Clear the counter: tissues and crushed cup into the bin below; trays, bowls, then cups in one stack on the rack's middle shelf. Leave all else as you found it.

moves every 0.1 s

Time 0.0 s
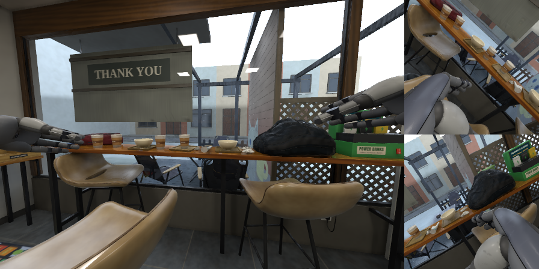C505 R561496318441537572572483568096t515488623i521606624m504606625r487607622l472604602e628535244 L415510341575532557563489423096t515512623i521394624m504394625r487393622l472396602e376567268 E488505

hold
E503510
E510534
E521568
E530598
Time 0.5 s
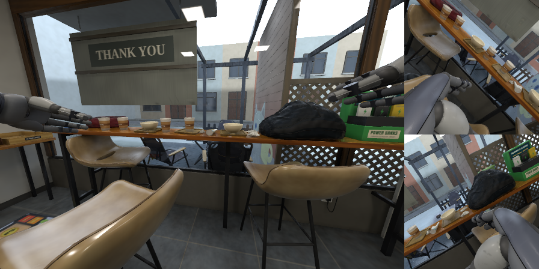C514 R566492314445537575575483564096t515488623i521606624m504606625r487607622l472604602e629531237 L421506344578532553559489420096t515512623i521394624m504394625r487393622l472396602e378563274 E491515

E535616
E535615
E529595
E519561
hold
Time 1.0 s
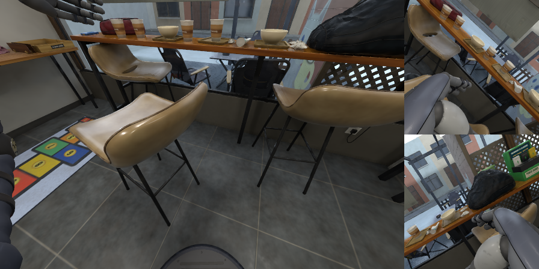C543 R578480306457537582584483552096t515488623i521606624m504606625r487607622l472604602e629519220 L439494358585532541546489412096t515512623i521394624m504394625r487393622l472396602e387551295 E500544

hold
hold
hold
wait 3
R500498500 L500498500
R500495500e500495500 L500495500e500495500
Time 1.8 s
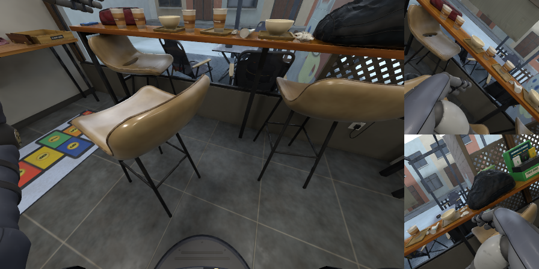C545 R579479306458537583584483551096t515488623i521606624m504606625r487607622l472604602e629519219 L440493359586532540545489412096t515512623i521394624m504394625r487393622l472396602e387551296 E500545

R500491500e500491500 L500491500e500491500
R500487500e501487500 L500487499e499487500
R500484499e501484500 L500484500e500484500
R500481499e501481500 L500481500e500480500
R500478500e500478500 L500478500e500478500
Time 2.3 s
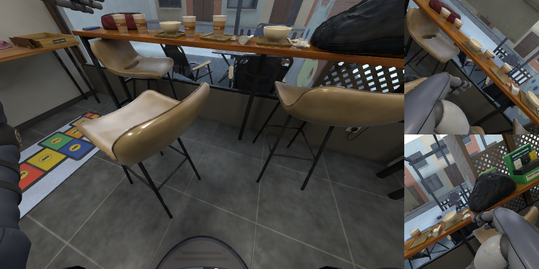C545 R579480306458537583584483551096t515488623i521606624m504606625r487607622l472604602e629520219 L440494359586532540545489412096t515512623i521394624m504394625r487393622l472396602e387552296 E500545

R500474500e498475499 L500474500e501474501
R500473500e498475499 L500473500e502474501
R500476500e499477500 L500476499e501476501
R500479500e500479500 L500479500e500479500
R500480500e500479500 L500479500e500480500
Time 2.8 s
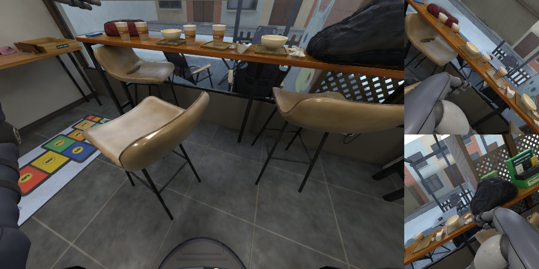C545 R579478306458537583584483551096t515488623i521606624m504606625r487607622l472604602e628519219 L440492359586532540545489412096t515512623i521394624m504394625r487393622l472396602e388550296 E500545

R500479500e500479500 L500479500e500479500
R500478500e500479500 L500478500e500479500
R500479500e500480500 L500480500e500480500
R500481500e500480500 L500481500e500481500
R500479500e500479500 L500479500e500479500
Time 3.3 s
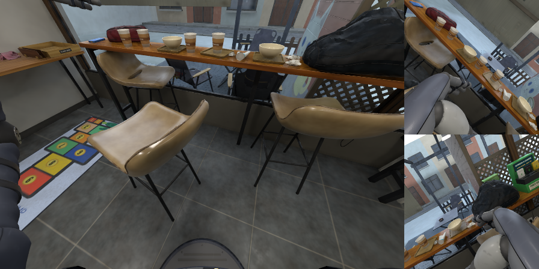C545 R579478306458537583584483551096t515488623i521606624m504606625r487607622l472604602e628519219 L440492359586532540545489412096t515512623i521394624m504394625r487393622l472396602e388551296 E500545

R500479500e500479500 L500479500e500479500
R500480499e500480501 L500480500e499480500
R500481499e501481501 L500480500e499480499
R500479500e500479500 L500478500e500479500
R500479500e500479500 L500479499e500479500
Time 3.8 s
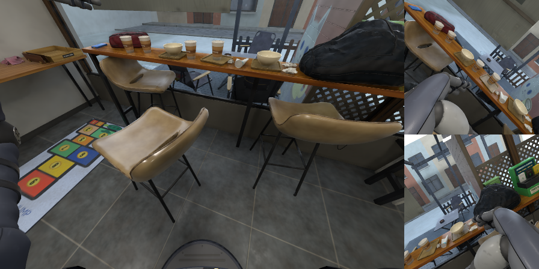C545 R579478306458537583584483551096t515488623i521606624m504606625r487607622l472604602e628519219 L441492359586532540545489412096t515512623i521394624m504394625r487393622l472396602e388550296 E500545

R500478500e499478500 L500478499e500479500
R500479500e500479500 L500479500e500479500
R500480500e500479500 L500480500e500480500
R500479500e500479500 L500480500e500480500
R500478500e500478500 L500478500e500479500
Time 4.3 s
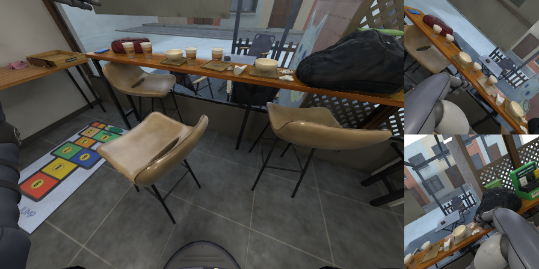C545 R579478306458537583584483551096t515488623i521606624m504606625r487607622l472604602e628519219 L441492359586532540545489412096t515512623i521394624m504394625r487393622l472396602e388551296 E500545

R500478500e500478500 L500478500e500478500
R500479500e500479500 L500478500e500478500
R500479500e500480500 L500479500e500479500
R500480500e500480500 L500480500e500480500
R500479500e500479500 L500480500e500480500
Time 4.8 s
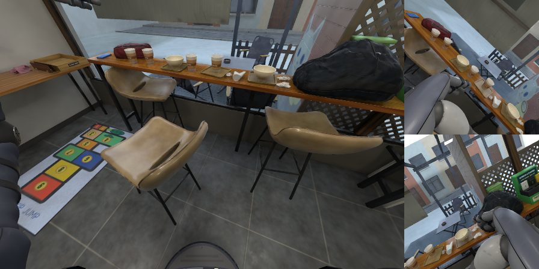C545 R579478306458537583584483551096t515488623i521606624m504606625r487607622l472604602e628519219 L441492359586532540545489412096t515512623i521394624m504394625r487393622l472396602e388550296 E500545

R500479499e500479500 L500479500e500480500
R500479499e500479500 L500479500e500479500
R500480500e500480501 L500479500e499479499
R500480500e500480501 L500480500e500480500
R500481500e500480500 L499481500e500481500
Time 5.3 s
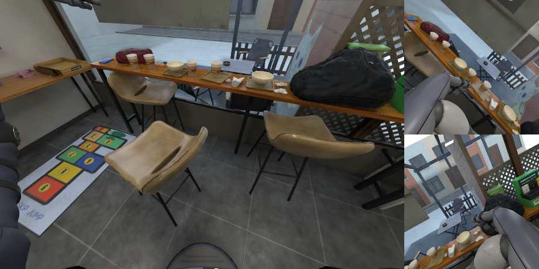C545 R579478306458537583584483551096t515488623i521606624m504606625r487607622l472604602e628519219 L441492359586532540545489412096t515512623i521394624m504394625r487393622l472396602e388550296 E500545

R500483500e502482501 L500483500e499483499
R500486500e503485502 L500486499e498485498
R500490500e501489501 L500490499e498490499
R500494500e500494500 L500494500e499494500
hold
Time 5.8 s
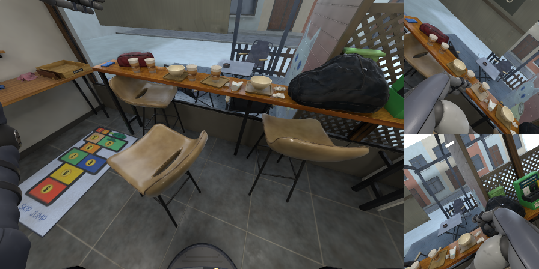C545 R579480306458537583584483551096t515488623i521606624m504606625r487607622l472604602e629519220 L440494359586532540545489412096t515512623i521394624m504394625r487393622l472396602e387551296 E500545

hold
hold
hold
R513513511498501493500t500505501i500495501m500494500r500494500l500496502 L500509499501501504500t500495501i500505501m500506500r500506500l500504502
R525528522496502485500t500512501i500488501m500488500r500488500l500491505 L500518500502503509500t500492501i500508501m500501500
R531535528496502482500t500512501i500486501m500488500r500488500l500493504 L501523501502504511500t500489503i500506502m500505500r500507500l500505503
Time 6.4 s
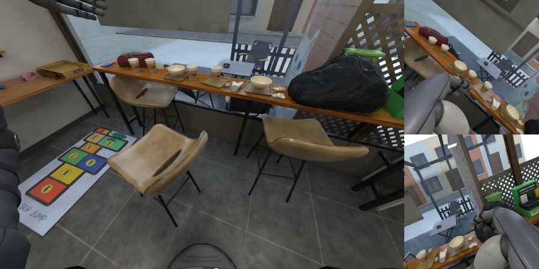C545 R586488312465546582582473550085t515497624i521596626m504597625r488597622l472598606e632524223 L440499359584539539544495410092t515505624i521401626m504397625r488399622l472399604e386553295 E500545

R532535529496503482500t500512500i500489500m500488500r500488500l501494503 L502523502502504511500t500496500i500503500r500503500l500499499
R531535528496503482500t500505500i500499500m500498500r500494500l501494502 L501523501502503511500t500497500i500503500m500505500r500505500l500504502
R530534526495503482500t500510500i500496500m500497500r500494500l500493502 L500522499502503511500t500500499i500502499m500505500r500504500l501500500
R530534526495503483500t500503500i500498500m500497500r500497500l500498501 L499522499502504511500t500499499i500502499m500505500l500504502
R530534527496503483500t500504500i500496500m500495500r500496500l500496501 L500522500502504511500t500489501i500505501m500503500
